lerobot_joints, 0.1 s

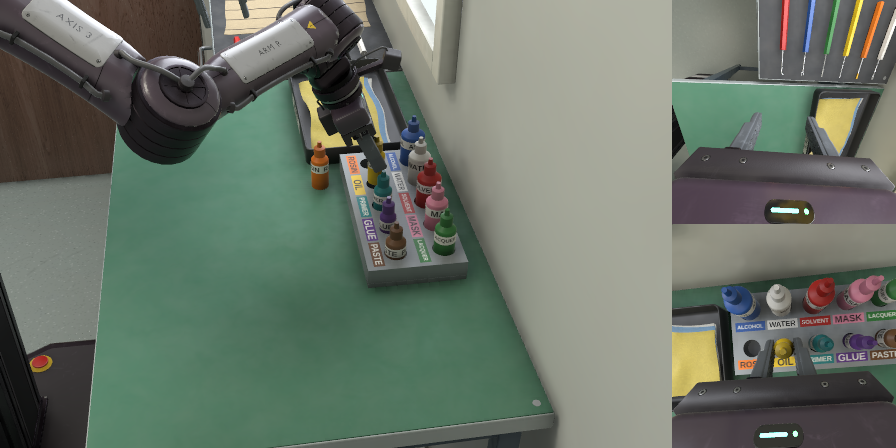R joints 53 21 -66 78 -65 -52 122, 582 -55 882, 42 0 -91, 0 -100 0, 25. L joints 98 86 -115 128 -66 -18 38, 373 332 950, 21 -1 -98, 98 0 21, 60. Torso joints 804. Base. Camera 383 -1126 1610, 10 78 -62, 99 -13 -1
{"right_j1.pos": 53.0, "right_j2.pos": 20.7, "right_j3.pos": -66.3, "right_j4.pos": 78.2, "right_j5.pos": -64.7, "right_j6.pos": -52.1, "right_j7.pos": 122.1, "right_grip.pos": 22, "left_j1.pos": 98.1, "left_j2.pos": 86.3, "left_j3.pos": -115.5, "left_j4.pos": 127.8, "left_j5.pos": -65.9, "left_j6.pos": -17.5, "left_j7.pos": 38.1, "left_grip.pos": 55, "t1.pos": 804.0, "forward.pos": 0.0, "left.pos": 0.0, "turn_left.pos": 0.0}

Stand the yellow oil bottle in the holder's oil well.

{"right_j1.pos": 52.9, "right_j2.pos": 20.5, "right_j3.pos": -66.6, "right_j4.pos": 77.8, "right_j5.pos": -64.0, "right_j6.pos": -52.1, "right_j7.pos": 121.7, "right_grip.pos": 19, "left_j1.pos": 98.1, "left_j2.pos": 86.3, "left_j3.pos": -115.5, "left_j4.pos": 127.8, "left_j5.pos": -65.9, "left_j6.pos": -17.5, "left_j7.pos": 38.0, "left_grip.pos": 55, "t1.pos": 804.0, "forward.pos": -0.1, "left.pos": -0.1, "turn_left.pos": 0.0}
